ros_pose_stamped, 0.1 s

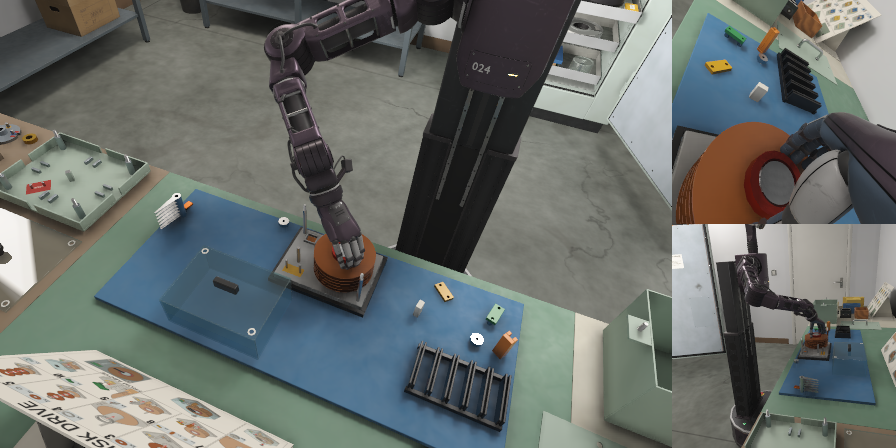R 452 -179 106, -1 0 -100, 52 85 0, 64, tips 13 1 104, 17 78 105, 3 77 105, -11 78 102, -23 79 90. Base. Camera 987 -20 799, -63 -22 -74, -37 93 5
pose: {position: {x: 0.4516, y: -0.1786, z: 0.1060}, orientation: {x: -0.272, y: -0.962, z: -0.001, w: 0.006}}
gripper: {position: 0.0644}
thumb: {thumb_x: 0.0125, thumb_y: 0.0005, thumb_z: 0.1042}
index: {index_x: 0.0173, index_y: 0.0777, index_z: 0.1051}
middle: {middle_x: 0.0031, middle_y: 0.0774, middle_z: 0.1054}
ring: {ring_x: -0.0107, ring_y: 0.0781, ring_z: 0.1019}
little: {little_x: -0.0233, little_y: 0.0786, little_z: 0.0904}
base: {forward: 0.0000, left: 0.0000, turn_left: 0.000}

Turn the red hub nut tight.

pose: {position: {x: 0.4524, y: -0.1766, z: 0.1064}, orientation: {x: -0.196, y: -0.981, z: -0.006, w: 0.008}}
thumb: {thumb_x: 0.0124, thumb_y: 0.0004, thumb_z: 0.1042}
index: {index_x: 0.0174, index_y: 0.0783, index_z: 0.1048}
middle: {middle_x: 0.0033, middle_y: 0.0774, middle_z: 0.1055}
ring: {ring_x: -0.0112, ring_y: 0.0790, ring_z: 0.1026}
little: {little_x: -0.0233, little_y: 0.0795, little_z: 0.0904}
base: {forward: 0.0000, left: -0.0001, turn_left: -0.001}
